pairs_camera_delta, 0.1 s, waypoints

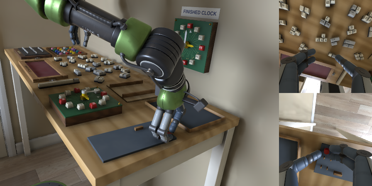R 74 108 559, -3 91 41, -60 31 -74, 17, tips 0 -18 130, 12 17 130, -12 16 130. L -278 -239 1030, -6 93 36, 77 27 -58, 50, tips 0 34 145, 12 -34 146, -12 -33 147. Base. Camera 1129, 6 -93 -37

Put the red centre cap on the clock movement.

R: position x=+0 y=+5 z=+2 rotation rx=+0.0 ry=-0.3 rz=-0.1 thumb thumb_x=+0 thumb_y=+1 thumb_z=-1 index index_x=+0 index_y=+0 index_z=+0 middle middle_x=+0 middle_y=+0 middle_z=+0 | L: position x=+0 y=+0 z=+0 rotation rx=-0.2 ry=+0.0 rz=-0.2 grip=+1 thumb thumb_x=+0 thumb_y=+0 thumb_z=+0 middle middle_x=+0 middle_y=+0 middle_z=+0 | base forward=+0 left=+0 turn_left=+0.0
